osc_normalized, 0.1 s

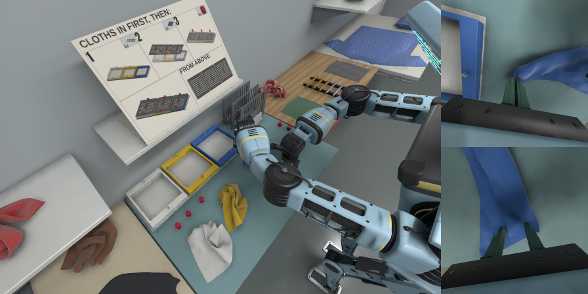R 465 80 19, -1 -1 -100, 23 -97 1, 40. L 641 151 50, -1 0 -100, -100 -2 1, 2. Base. Camera 282 596 821, 50 -42 -76, -71 -69 -9

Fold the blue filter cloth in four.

[0.001, -0.006, 0.000, 0.000, 0.000, 0.000, 0.38, 0.000, 0.000, 0.000, 0.000, 0.000, 0.000, 0.99, 0.000, 0.000, 0.000]
